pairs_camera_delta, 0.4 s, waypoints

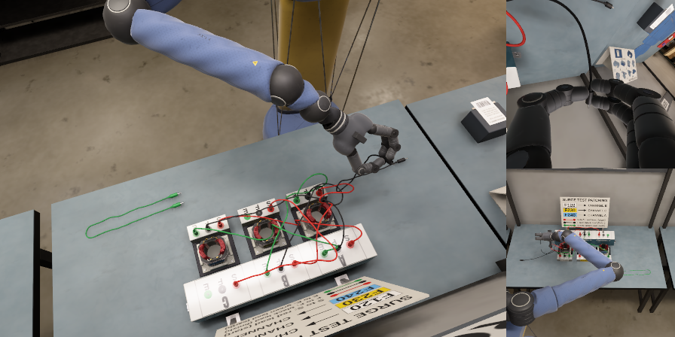R 357 -26 836, 80 46 38, 55 -81 -18, 3, tips 0 -14 159, 15 9 160, -15 12 161. Base. Camera 992, -5 -46 -89

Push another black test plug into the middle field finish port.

position x=-104 y=+35 z=-50 rotation rx=+24.1 ry=+35.1 rz=+12.4 grip=-3 thumb thumb_x=+0 thumb_y=+10 thumb_z=-6 index index_x=+0 index_y=-7 index_z=-3 middle middle_x=+0 middle_y=-9 middle_z=-4 | base forward=+0 left=+0 turn_left=+0.0
